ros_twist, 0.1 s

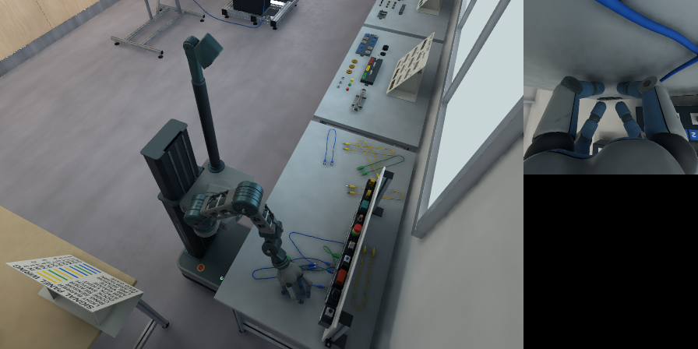R 569 -217 30, 68 -32 -66, 72 45 53, 33, tips 0 -27 157, 27 0 157, 0 25 157, -25 0 157. Base. Camera 589 -611 1385, -27 53 -81, 90 44 -1

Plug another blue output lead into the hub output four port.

twist: {linear: {x: -0.045, y: 0.014, z: 0.007}, angular: {x: 0.00, y: 0.00, z: 0.00}}
gripper: {position: 0.026}
thumb: {thumb_x: 0.000, thumb_y: 0.000, thumb_z: 0.000}
index: {index_x: 0.000, index_y: 0.000, index_z: 0.000}
middle: {middle_x: 0.000, middle_y: 0.000, middle_z: 0.000}
ring: {ring_x: 0.000, ring_y: 0.000, ring_z: 0.000}
cmd_vel: {linear: {x: 0.000, y: 0.000}, angular: {z: 0.00}}
